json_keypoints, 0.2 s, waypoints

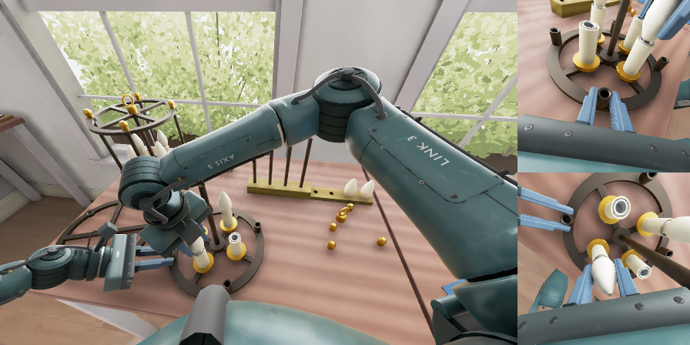R 352 75 118, 9 -11 -99, 66 -74 14, 32. L 383 163 33, 16 -85 -50, -98 -18 0, 20. Base. Camera 112 -18 514, 74 -16 -66, -21 -98 0
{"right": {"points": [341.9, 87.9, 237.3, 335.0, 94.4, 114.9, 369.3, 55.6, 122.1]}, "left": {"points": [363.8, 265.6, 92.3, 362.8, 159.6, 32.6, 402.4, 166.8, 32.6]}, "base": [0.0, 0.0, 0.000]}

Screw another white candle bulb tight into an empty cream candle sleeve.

{"right": {"points": [349.1, 92.0, 237.2, 348.4, 97.3, 115.1, 360.4, 52.7, 122.0]}, "left": {"points": [363.7, 265.6, 92.3, 365.2, 160.0, 32.6, 400.2, 166.5, 32.7]}, "base": [0.2, 0.0, 0.000]}
